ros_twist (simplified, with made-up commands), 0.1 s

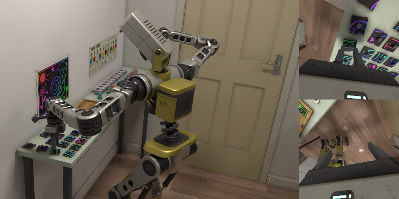R 269 -300 257, 0 0 -100, 0 -100 0, 110. L 244 460 40, 0 0 -100, 56 -83 0, 26. Base. Camera -942 1292 904, 57 -72 -39, -76 -65 9

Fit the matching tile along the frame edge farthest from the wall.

right_twist: {linear: {x: 0.000, y: 0.000, z: 0.000}, angular: {x: 0.00, y: 0.00, z: 0.00}}
right_gripper: {position: 0.110}
left_twist: {linear: {x: 0.002, y: -0.004, z: -0.036}, angular: {x: 0.00, y: 0.00, z: 0.00}}
left_gripper: {position: 0.026}
cmd_vel: {linear: {x: 0.000, y: 0.000}, angular: {z: 0.00}}
